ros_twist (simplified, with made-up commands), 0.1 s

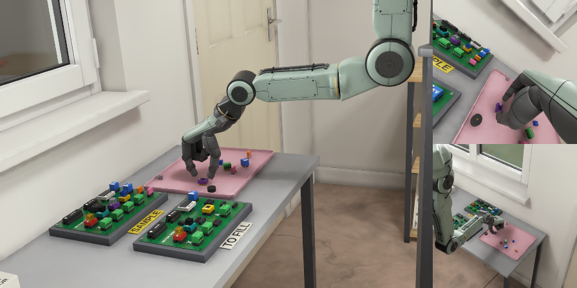R 483 234 41, 3 1 -100, 94 34 3, 15, tips 19 32 148, 20 81 150, 8 52 89, -14 48 80. Camera -623 1045 576, 75 -58 -32, -64 -77 -9

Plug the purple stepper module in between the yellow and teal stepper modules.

twist: {linear: {x: -0.006, y: -0.002, z: 0.023}, angular: {x: 0.01, y: -0.01, z: -0.91}}
gripper: {position: 0.015}
thumb: {thumb_x: 0.000, thumb_y: 0.010, thumb_z: -0.010}
index: {index_x: 0.007, index_y: -0.014, index_z: -0.009}
middle: {middle_x: 0.000, middle_y: 0.000, middle_z: 0.000}
ring: {ring_x: 0.000, ring_y: 0.000, ring_z: 0.000}
